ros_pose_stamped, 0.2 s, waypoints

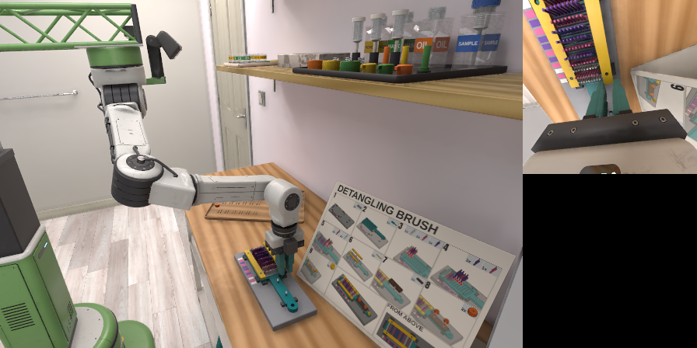R 681 -385 54, 0 0 -100, 100 5 0, 15. Base. Camera 412 -997 620, 30 87 -38, 94 -34 -4
pose: {position: {x: 0.6810, y: -0.3849, z: 0.0541}, orientation: {x: 0.690, y: 0.724, z: 0.001, w: 0.001}}
gripper: {position: 0.0149}
base: {forward: 0.0000, left: 0.0000, turn_left: 0.000}

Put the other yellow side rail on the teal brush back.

pose: {position: {x: 0.6791, y: -0.3860, z: 0.0508}, orientation: {x: 0.686, y: 0.727, z: 0.002, w: 0.001}}
gripper: {position: 0.0000}
base: {forward: 0.0002, left: -0.0001, turn_left: 0.000}
